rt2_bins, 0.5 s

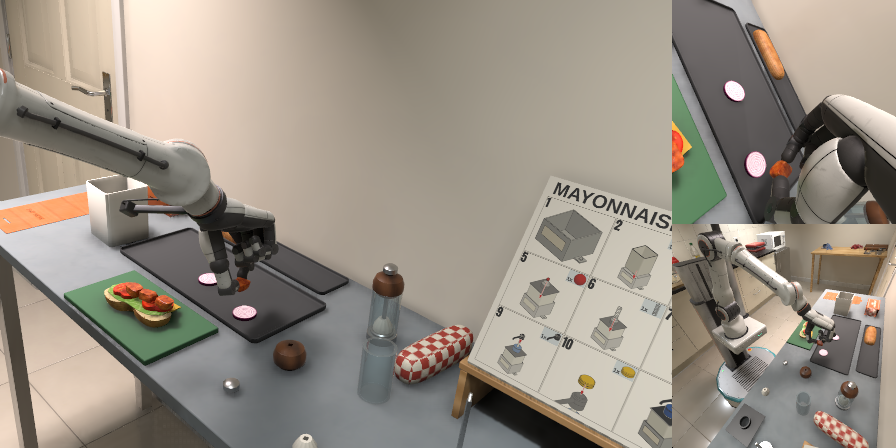R 646 133 81, 18 -19 -96, 78 63 2, 11, tips 24 41 154, 25 84 156, 9 63 97, -14 58 86, -31 57 78. Base. Camera 176 -710 632, 57 72 -40, 80 -59 8

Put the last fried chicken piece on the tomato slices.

0 89 166 135 128 127 107 243 128 128 128 128 128 128 128 128 128 128 128 128 128 128 128 128 128 128
